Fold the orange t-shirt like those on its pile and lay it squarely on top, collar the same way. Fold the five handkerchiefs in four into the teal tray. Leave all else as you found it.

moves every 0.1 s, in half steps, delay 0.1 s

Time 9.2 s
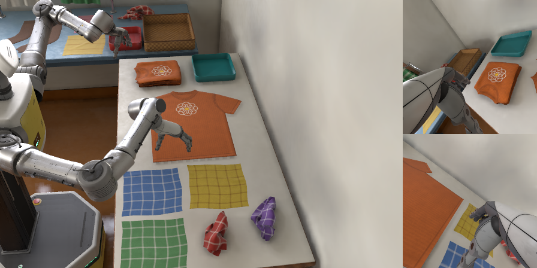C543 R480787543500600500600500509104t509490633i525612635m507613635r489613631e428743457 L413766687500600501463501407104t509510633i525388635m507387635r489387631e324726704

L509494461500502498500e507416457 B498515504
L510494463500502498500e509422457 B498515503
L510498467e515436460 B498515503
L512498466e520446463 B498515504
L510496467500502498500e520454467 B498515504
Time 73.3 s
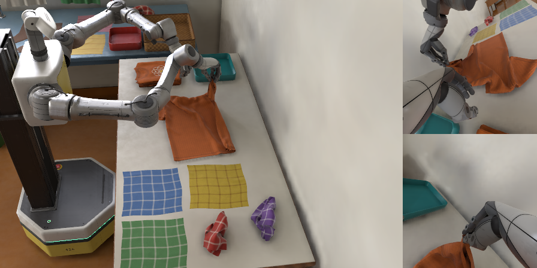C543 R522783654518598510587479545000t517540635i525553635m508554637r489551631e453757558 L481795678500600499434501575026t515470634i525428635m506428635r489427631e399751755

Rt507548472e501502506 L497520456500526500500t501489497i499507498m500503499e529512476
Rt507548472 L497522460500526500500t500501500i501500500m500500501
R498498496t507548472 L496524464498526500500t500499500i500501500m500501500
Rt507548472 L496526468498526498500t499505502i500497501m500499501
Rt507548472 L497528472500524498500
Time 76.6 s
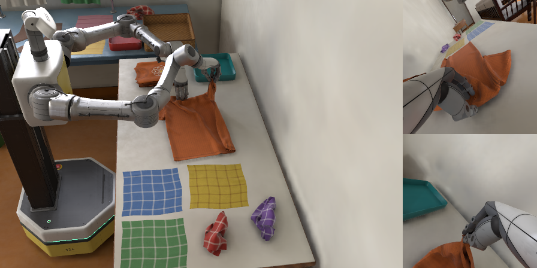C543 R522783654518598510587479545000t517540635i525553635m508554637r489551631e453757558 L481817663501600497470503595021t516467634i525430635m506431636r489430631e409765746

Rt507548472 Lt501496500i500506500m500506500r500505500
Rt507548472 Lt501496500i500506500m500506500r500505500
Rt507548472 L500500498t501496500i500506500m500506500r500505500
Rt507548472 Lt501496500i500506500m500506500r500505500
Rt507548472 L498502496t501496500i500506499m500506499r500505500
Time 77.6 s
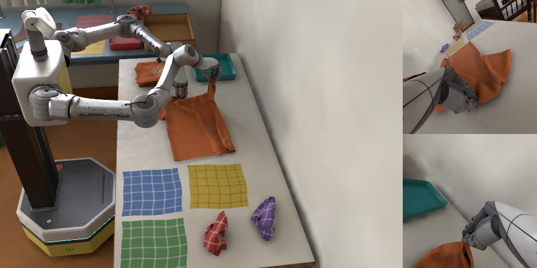C543 R522783654518598510587479545000t517540635i525553635m508554637r489551631e453757558 L481817662501600497470503595000t517456635i526447635m507448636r489446631e409765745

Rt507548472 Lt502485494i497508497m500505497
Rt507548472 L498504500t504467484i494518492m499510494
Rt507548472 Lt507454472i492527486m498514492
Rt507548472 Lt506456472i491527485
Rt507548472 Lt506457472
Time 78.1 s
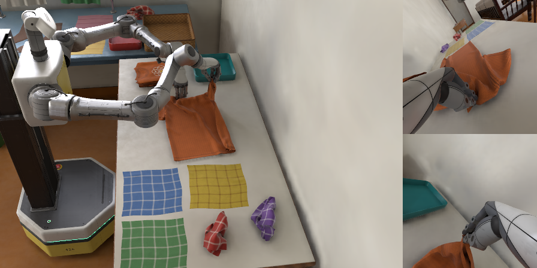C543 R522783654518598510587479545000t517540635i525553635m508554637r489551631e453757558 L481818663501600497470503595000t518451634i526446636m507452634r489449631e409766745

Rt507548472 Lt506458473i491527485
Rt507548472 Lt506459474
Rt507548472 Lt506460474m499507495
Rt507548472 Lt505461474
Rt507548472 Lt505461474
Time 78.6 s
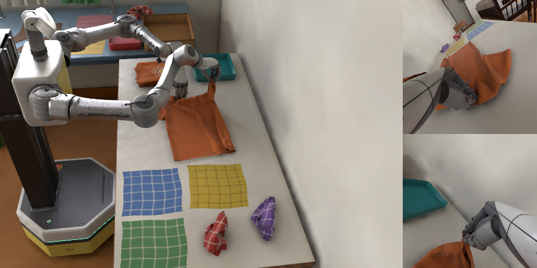C543 R522783654518598510587479545000t517540635i525553635m508554637r489551631e453757558 L481818663501600497470503595000t519448633i527444636m505459629r489449631e409766745

Rt507548472 Lt505461474
Rt507548472 Lt505461474
Rt507548472 Lt505461475
Rt507548472 Lt505461475
Rt507548472 Lt505461475
Rt507548472 Lt505462475
Rt507548472 Lt505462474
Rt507548472 Lt505462474
Rt507548472 Lt505462475
R500496498t507548472 L498502496t505462475
R508494501502502498500t507548472 L498496496t505462475
R516490502501504496500t507548472 L498488498t505462475
R523488503503504494500t507548472 L498480500502498500500t505462475
R527484505505504491500t507548472 L496474502t505462475m500502499
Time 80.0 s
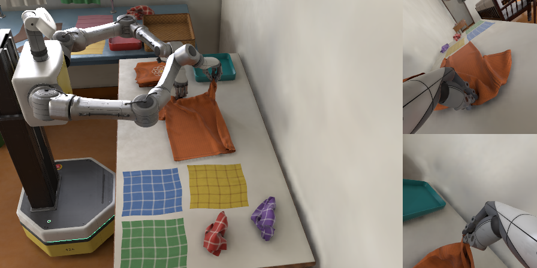C543 R524783655520598510587478544000t517540635i525553635m508554637r489551631e453757560 L481817663501600497470503595000t519447633i527443636m505460629r489449631e409765745

R531484504505506489500t507548472 L497474504502498502500t505462475
R531486506503506490500t507548472 L497476506502498502500t505462475
R531490504503506492500t507548472 L497478506t505463475
R531490504505506491500t507548472 L497478506502498500500t505463475
R533492504505504489500t507548472 L497478506t499508502i497502499m501485506r500496500
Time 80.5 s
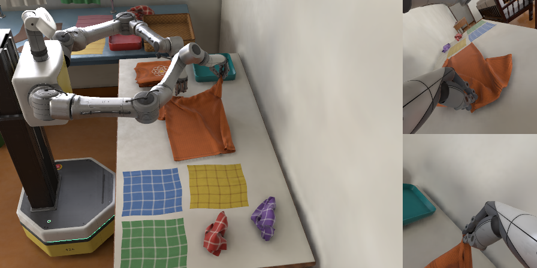C543 R533779657527595512587470539000t517540635i525553635m508554637r489551631e453757565 L481811664500600499468501595000t519446632i528443637m505460629r489449631e408761746

R532494502503506490500t507548472 L497480508502498502500
R531494504503506492500t507548472 L497482510502496502500
R531494504505506489500t507548472 L497482512500496500500t502492497i498509497m500496502
R533494504505506489500t507548472 L496482513500496498500t503486494i497513495m500499501
R533496504505506489500t507548472 L494484515500496500500t502491495i498510496m500498501
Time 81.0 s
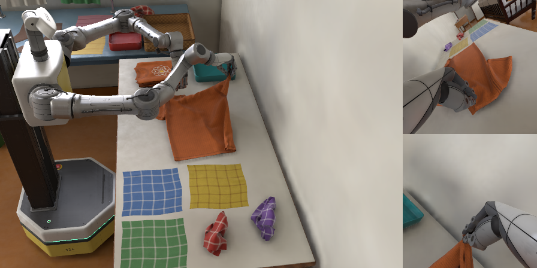C543 R543778659536592513586462533000t517540635i525553635m508554637r489551631e452758571 L480806668500600500465500594000t518450633i526442637m506451632r489445631e407758748

R533496504503506490500t507548472e496498537 L496486517500496500500t500499499i498506498m500496502
R531498504503506492500t507548472 L496486519500496500500t499503500i499503499m500494503
R525496503503504492500t507548472 L496488515i499503499m500495503
R514498500503504494500t507548472 L497492510m500495503
R506498497501502496500t507548472
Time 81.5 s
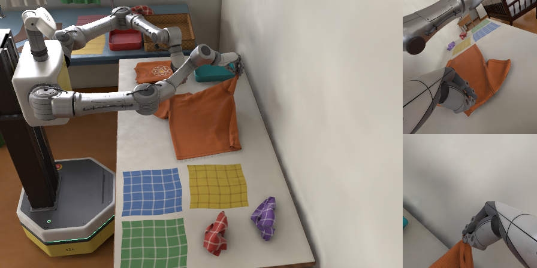C543 R553777660544589514585454527000t517540635i525553635m508554637r489551631e451758580 L479802673500600500462500593000t518451632i527442636m506451632r489445631e403756751

Rt507548472
R498498496t507548472
Rt507548472
Rt507548472
Rt507548472 Li499502499m500495502
Rt507548472 L496496499500496500500t499503500i500501500m500494503r500498500
Rt507548472 L496494500500490500500t498512501i501493501m500487503r500491501
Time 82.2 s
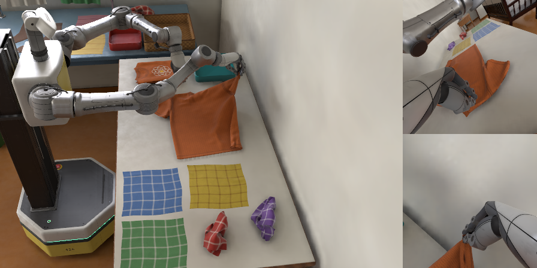C543 R554777660545588514584453527000t517540635i525553635m508554637r489551631e451758580 L480802673500600500462500593000t518451632i527442636m506450633r489445631e403756751

Rt507548472 L494490503500486500500t496522501i501485501m500478504r500485500
Rt507548472 L492486503500480500500t496522501i500481501m500484500r500483500
Rt507548472 L493484505500476500500i499486499m500487499r500488499
Rt507548472 L493484505502476500500t499506500i498495498m500493499e491484507
Rt507548472 L493484505502476500500t500501500
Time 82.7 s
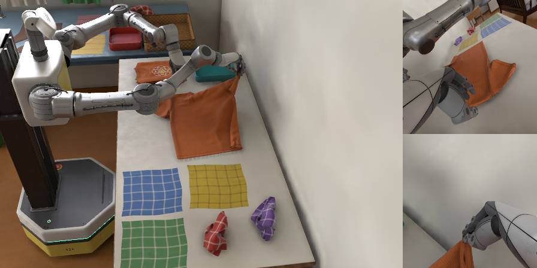C543 R554777660545588514584453527000t517540635i525553635m508554637r489551631e451758580 L478799675499600499448500586031t515474633i527424637m506429635r489427631e400754754

Rt507548472 L493482505500474500500
Rt507548472 L491484505500474500500m501500500
Rt507548472 L493484505500476500500t500499500
Rt507548472 L493484505500476500500i500501500
Rt507548472 L493484505500476500500t500499501i499501500
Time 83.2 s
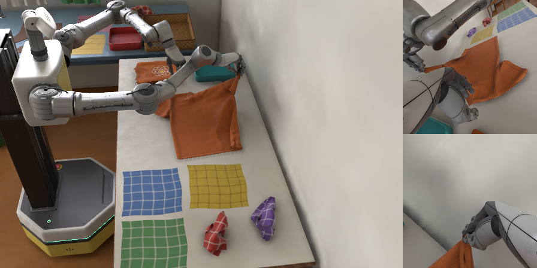C543 R554777660545588514584453527000t517540635i525553635m508554637r489551631e451758580 L477795677499600500428500569034t514475633i525424636m506425635r489425631e396750757

Rt507548472 L493484505502476498500t500499501
Rt507548472 L493484505502476498500
Rt507548472 L491484505500476500500
Rt507548472 L493484505500474500500
Rt507548472 L493484505500474500500
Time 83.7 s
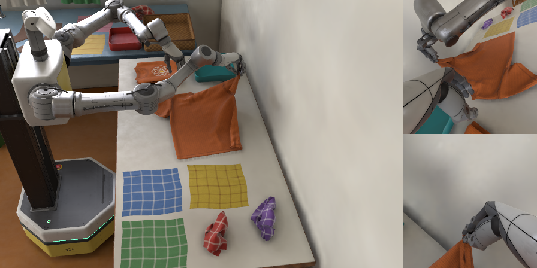C543 R554777660545588514584453527000t517540635i525553635m508554637r489551631e451758580 L475791679500600500413500550033t515474634i525425636m507425635r489425631e394749758

Rt507548472 L493484505500476500500
Rt507548472 L492482503502476500500
Rt507548472 L493482505502476500500
Rt507548472 L493486505500478502500
Rt507548472 L494488503500482502500e505490495
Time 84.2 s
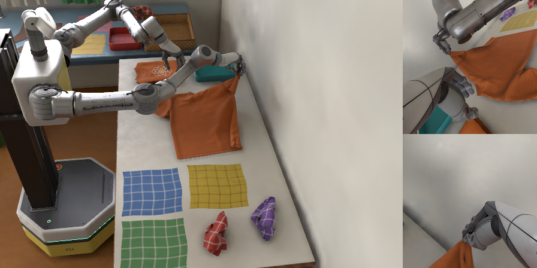C543 R554777660545588514584453527000t517540635i525553635m508554637r489551631e451758580 L474787680500600500405500530033t515474634i525425636m507425635r489425631e394747758

Rt507548472 L496490500502488500500
Rt507548472
Rt507548472
Rt507548472 L498498498500500500500
Rt507548472
R496494499t507548472
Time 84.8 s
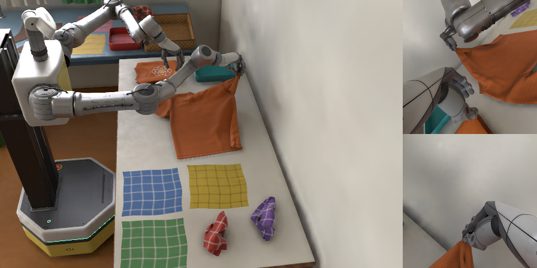C543 R554777660545588514584453527000t517540635i525553635m508554637r489551631e451758580 L473786681500600500402500521033t515474634i525425636m507425635r489425631e394745758

R490486497500500502500t507548472
R483476496500500504500t507548472
R479466496499498504500t507548472
R475460497499498504500t507548472
R473460497499498506500t507548472
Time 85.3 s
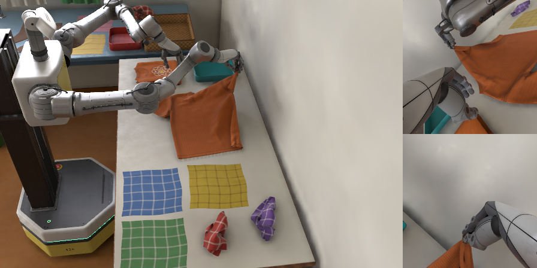C543 R550772660542589514585455528000t517540635i525553635m508554637r489551631e451756578 L473786681500600500402500521033t515474634i525425636m507425635r489425631e394745758

R473462497499498506500t507548472
R473462497497498506500t507548472
R473462497497498506500t507548472
R471464497499498506500t507548472
R471466495499498506500t507548472
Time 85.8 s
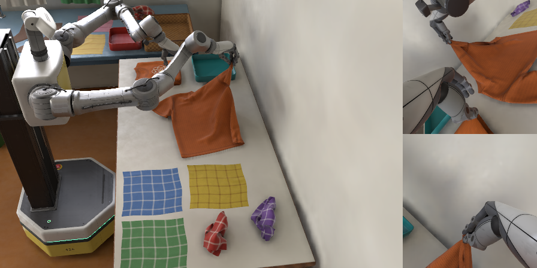C543 R543762660537592513587460530000t517540635i525553635m508554637r489551631e452749576 L473786681500600500402500521033t515474634i525425636m507425635r489425631e394745758

R471464495499498506500t507548472
R469464496497498506500t507548472e498470498
R469466498497496508500t507548472
R469466498497496508500t507548472 L498498498
R469466496497498506500t507548472
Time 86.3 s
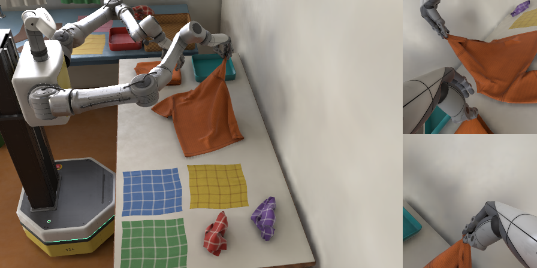C543 R536754660531594512588467533000t517540635i525553635m508554637r489551631e452743573 L473786681500600500402500521033t515474634i525425636m507425635r489425631e394745758

R467466496497498506500t507548472
R467466496497496508500t507548472
R469470496t507548472
R475478497499498504500t507548472
R483484496499498504500t507548472
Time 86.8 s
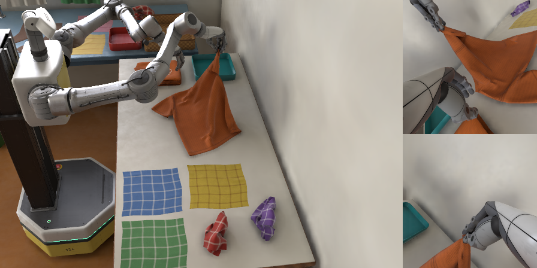C543 R527746659526596510589472536000t517540635i525553635m508554637r489551631e451737572 L473786681500600500402500521033t515474634i525425636m507425635r489425631e394745758

Rt507548472
Rt507548472
Rt507548472
Rt507548472
Rt507548472
Rt507548472
Rt507548472
Rt507548472
Rt507548472
Rt507548472
R500498496t507548472
R508504497t507548472
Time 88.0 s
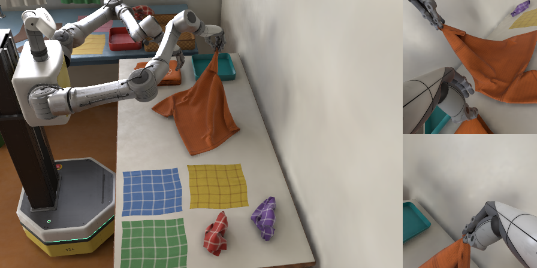C543 R526745659524597510589474537000t517540635i525553635m508554637r489551631e451735572 L473786681500600500402500521033t515474634i525425636m507425635r489425631e394745758

R518512496502502498500t507548472
R526522495503502494500t507548472
R532526494503500494500t507548472
R531528492503500494500t507548472
R531528492503502494500t507548472
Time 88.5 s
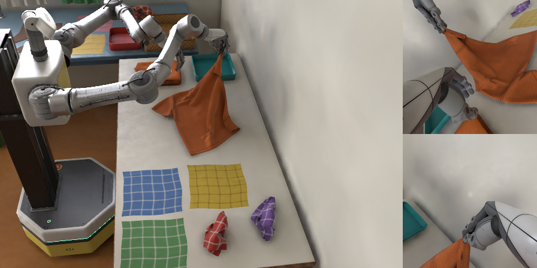C543 R532749659527596511589471536000t517540635i525553635m508554637r489551631e451739573 L473786681500600500402500521033t515474634i525425636m507425635r489425631e394745758

R529528492503502494500t507548472
R529530490503500494500t507548472e502520502
R527530489503500492500t507548472
R527528489503502492500t507548472
R525532489t507548472
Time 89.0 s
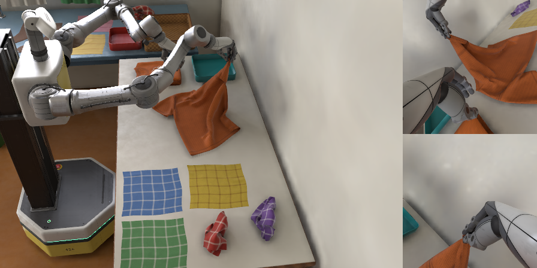C543 R541758657533594513587465535000t517540635i525553635m508554637r489551631e452745572 L473786681500600500402500521033t515474634i525425636m507425635r489425631e394745758

R525532487501502496500t507548472
R524532485t507548472
R524534483501502496500t507548472
R522532481503502496500t507548472
R521532477503502496500t507548472
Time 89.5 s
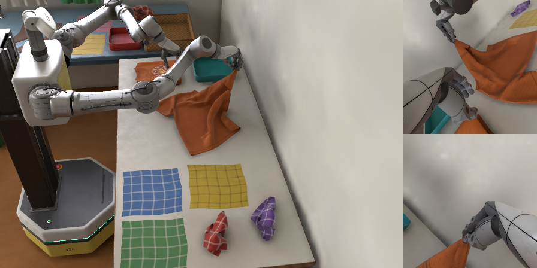C543 R549767654536592514586462533000t517540635i525553635m508554637r489551631e452751573 L473786681500600500402500521033t515474634i525425636m507425635r489425631e394745758

R519534477t507548472
R520536479501500496500t507548472
R518538480501502496500t507548472
R516536482501502496500t507548472
R512536484501502496500t507548472
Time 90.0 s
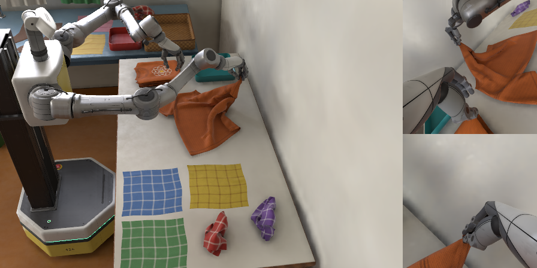C543 R555777649539591515585458531000t517540635i525553635m508554637r489551631e452758571 L473786681500600500402500521033t515474634i525425636m507425635r489425631e394745758

R510536487t507548472
R509538489500502500500t507548472e495520511
R509540491t507548472e498514514
R507540493500502500500t507548472
R507540493500502500500t507548472
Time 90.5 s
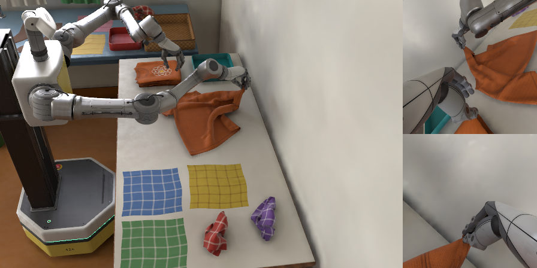C543 R559788646540590514585457530000t517540635i526553635m508554637r489551631e452764571 L473786681500600500402500521033t515474634i525425636m507425635r489425631e394745758

R507542493500502502500t507548472
R507542491t507548472
R505542493500502500500t507548472
R503542496500502500500t507548472
R501544496t507548472
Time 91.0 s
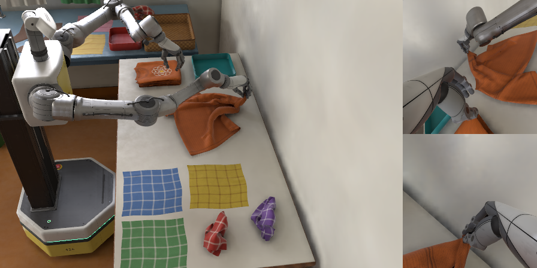C543 R562800645540591514586458528000t517540635i526553635m508554637r489551631e451770575 L473786681500600500402500521033t515474634i525425636m507425635r489425631e394745758

R500542496500502502500t507548472
R500534496t507548472
R498524498t507548472
R496510497t507548472
Rt507548472
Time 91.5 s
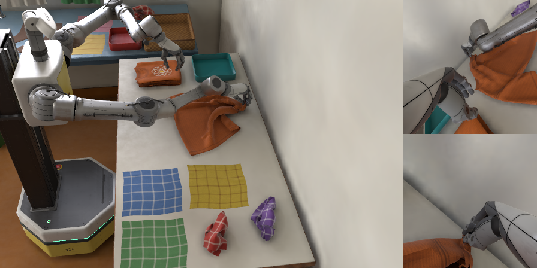C543 R563811645538591513587459527000t517540635i526553635m508554637r489551631e449775579 L473786681500600500402500521033t515474634i525425636m507425635r489425631e394745758

R496498497t507548472
Rt507548472
Rt507548472
Rt507548472
R494496497t507548472
Rt507548472
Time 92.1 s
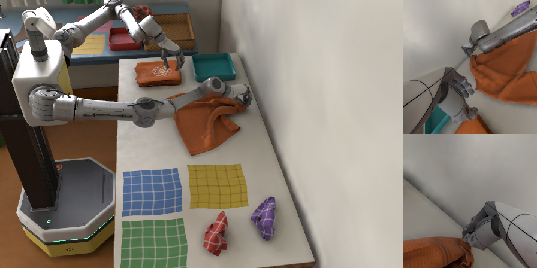C543 R563811645539591513587459527000t517540635i525553635m508554637r489551631e449775579 L473786681500600500402500521033t515474634i525425636m507425635r489425631e394745758

R496496497t507548472
Rt507548472
Rt507548472
Rt507548473
Rt505540479i494479489m497488492r500504501
R496494499t501517492i498500498m499504497r500513501
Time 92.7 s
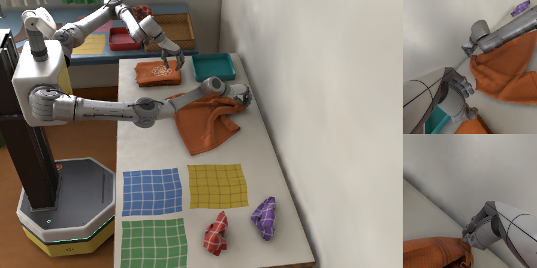C543 R563811645539591513587459527000t517540635i526553635m508554637r489551631e449775579 L473786681500600500402500521033t515474634i525425636m507425635r489425631e394745758

R496492499t498492499i501517500m500516499r500518501
R496492497t498485500i500520501m502522501r500519500
R496494497t497480501i499520499m501519500
R496494497t498488501i499510500m500508500r500507499
R496492499t499497500i500502499m500501499
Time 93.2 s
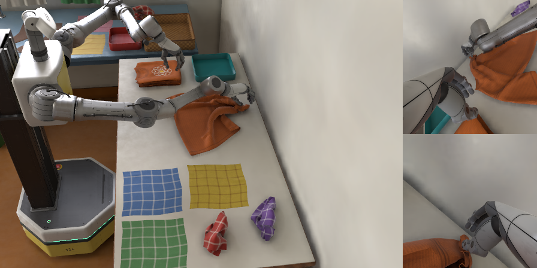C543 R563810645539591513587459527033t515527634i525576636m507576635r489574632e449775578 L473786681500600500402500521033t515474634i525425636m507425635r489425631e394745758

hold
R496496499i500498500
Rm500499500
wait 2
R491478493498500502500t500499500i500501500m500501500r500501500 L495498491500498500500t500501500i500499500m500499500r500499500
R486456488497500504500 L490498481500496500500
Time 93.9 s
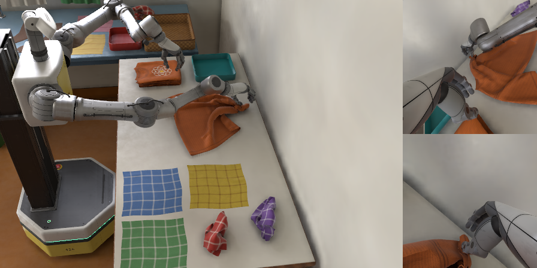C543 R563809645539591513587459527033t515526634i525575635m507575635r489576631e449774578 L473786681500600500402500521033t515474634i525425636m507425635r489425631e394745758

R481434480497500506500e510458471 L484498472500494500500
R477424477497500508500e510450465 L482500466500494500500
R475426475497500508500e510452469 L484502466502492500500
R472440471497500508500 L484502466502492500500
R472460467497498508500 L484502466500492500500
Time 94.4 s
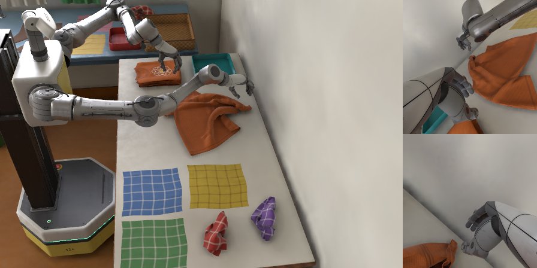C543 R558793640534594510589465528035t514525634i525576635m507576635r489576631e452764568 L470786675500600500401500515034t514475634i525424636m507424635r489424631e398746755

R470480465497498510500 L484502468500492500500
R467492460497500508500 L484504470500492500500
R466496454497500508500 L484504472500492500500
R465500448497498508500 L486504469500494500500
R463500444499498508500 L486506471500494500500
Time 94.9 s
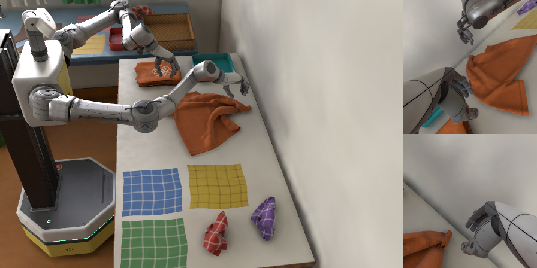C543 R550788630527596508591472529035t514525634i525576635m507576635r489577631e452761554 L466787666500600500400500508035t514475634i525424636m507424635r489424631e404747750

R460500438499500508500 L486508471500492500500
R460500436497500508500e486494435 L487506473500492500500
R458500435497498508500 L487506475500492500500
R457500433497498508500 L487508477502492500500
R457500431497498508500 L487510475502492500500
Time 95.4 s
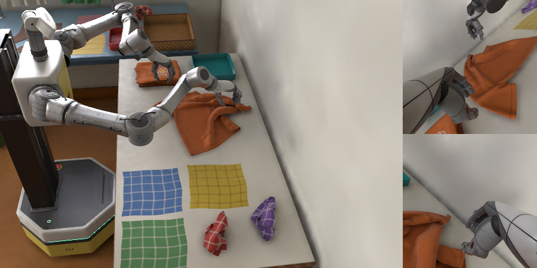C543 R539788614521598506593478531035t514525634i525576635m507576635r489577631e449761535 L463790659500600500400500500035t514475634i525424636m507424635r489424631e410749745

R457502431497498508500 L489510477500492500500
R455502431497498508500 L489510479500492500500
R455502431497500510500 L489510479500494500500
R456502435499500510500e469486443 L489510479500494500500e516502480
R456502437499500508500 L490510481500492500500
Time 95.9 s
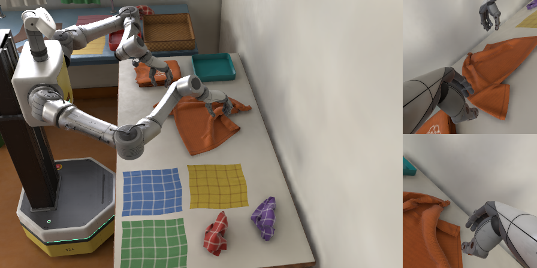C543 R527789595514599504593485532035t514525634i525576635m507576635r489577631e441760516 L460793653500600500400500493035t514475634i525424636m507424635r489424631e415751739

R458502439497498508500 L492510483500492500500
R459504443497498508500 L492512483500492500500
R460506451497498508500 L492514485500492500500
R460508455 L492516485500494498500
R460520457499498506500 L492520487502494498500
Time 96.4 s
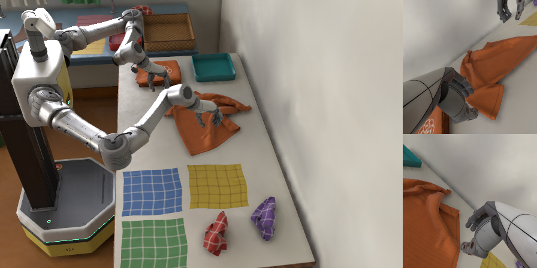C543 R515791578508600502594492534035t514525634i525576635m507576635r489577631e429756499 L458797648500600500401500485035t514475634i525424636m507424635r489424631e420753732

R461532460499498506500 L492524487502494498500
R461544464499498504500 L492526487500494498500
R462552466499496504500 L495526489500494498500
R467546474 L495524493500494498500
R475534481498498502500 L495516495500496498500
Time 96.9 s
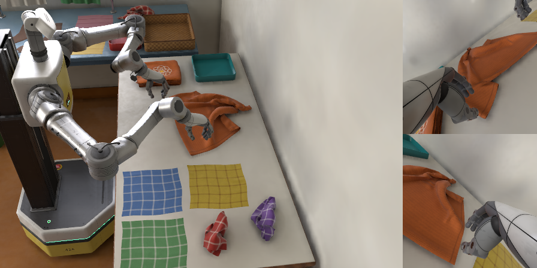C543 R505801569504600501593496536035t514525634i525576635m507576635r489577631e421759491 L457803644502600500402502480035t514475634i525424636m507424635r489424631e423758728

R485516492 L496508499
R494504499
hold
hold
L498498500
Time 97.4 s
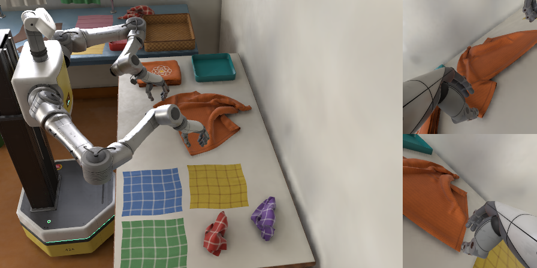C543 R502806566503600501593497537035t514525634i525576635m507576635r489577631e418760488 L457806643503600501402503478035t514475634i525424636m507424635r489424631e424760727

hold
R500496504
L498500502
R499498504
R498498502
hold
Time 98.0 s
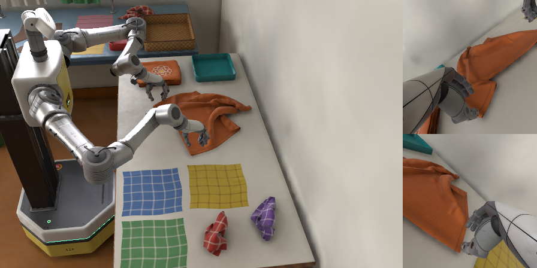C543 R502806566503600501593497537035t514525634i525576635m507576635r489577631e419760489 L457806643503600501402503478035t514475634i525424636m507424635r489424631e424760727

L498498502
R503492506
R512482515500498500500
R523472525500494502500e529490527
R532466534500492502500e541484537
R539464540498492500500
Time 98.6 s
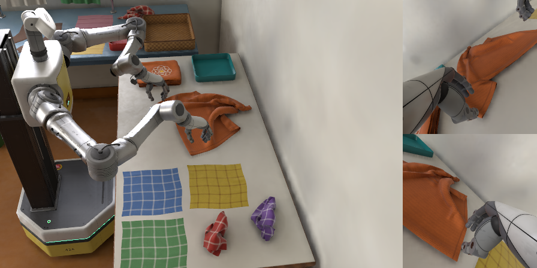C543 R506802570502600501592498540035t514525634i525576635m507576635r489577631e422759492 L457806644503600501402503478035t514475634i525424636m507424635r489424631e424760727

R541466541498492500500
R541470541500492500500
R539480542500490500500
R542486543500492500500
R542492545500494500500
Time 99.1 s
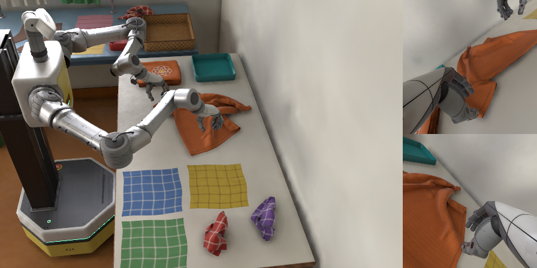C543 R518795581500600500588500547035t514525634i525576635m507576635r489576631e433757504 L457806644503600501402503478035t514475634i525424636m507424635r489424631e424760727

R544500545500494498500
R546506549
R549512552502498498500
R551516554501498496500
R549522550500498496500
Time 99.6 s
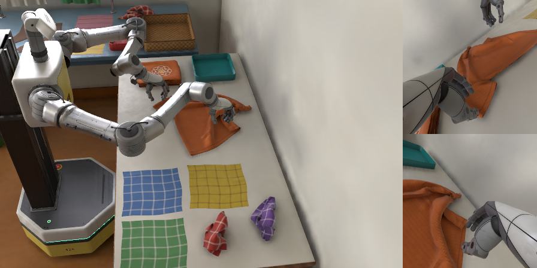C543 R532797594500600501586500551035t514525634i525576635m507576635r489577631e443758520 L457806644503600501402503478035t514475634i525424636m507424635r489424631e424760727

R542524547500498496500
R535528538501498496500
R525532525501496496500
R514538516e503520528
R507548507e502524520
